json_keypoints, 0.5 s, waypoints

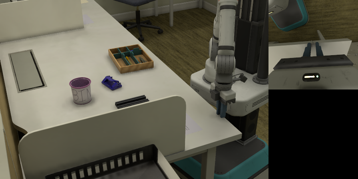R 324 242 12, 0 0 -100, 25 97 1, 16. Base. Camera 1336 1058 870, -50 -70 -50, -80 60 -5
{"arm": {"points": [323.8, 241.5, 132.1, 319.6, 224.5, 12.0, 328.7, 259.7, 12.2]}, "base": [0.0, 0.0, 0.000]}

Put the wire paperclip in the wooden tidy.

{"arm": {"points": [309.4, 242.5, 133.7, 305.0, 225.3, 13.7, 314.4, 260.4, 13.8]}, "base": [-0.2, 0.0, 0.000]}
